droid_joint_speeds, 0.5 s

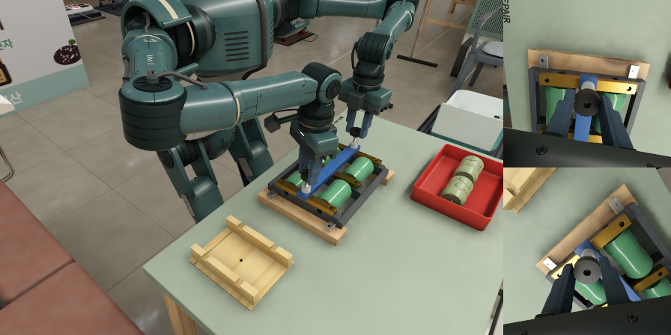R joints 92 39 -98 117 -91 84 -164, 385 -123 126, 0 0 -100, -88 47 0, 31. L joints 88 36 -93 116 -93 87 165, 382 103 125, 0 0 -100, 99 -10 0, 30. Torso joints 404. Base. Camera 672 -632 600, -52 59 -62, 75 66 -1

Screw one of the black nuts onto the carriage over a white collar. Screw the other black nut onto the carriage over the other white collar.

[-0.02, -0.01, -0.01, -0.01, -0.03, -0.02, -0.01, 0.78, -0.02, 0.00, -0.01, -0.01, -0.02, -0.01, 0.00, 0.78, 0.000, 0.000, 0.000, 0.000]
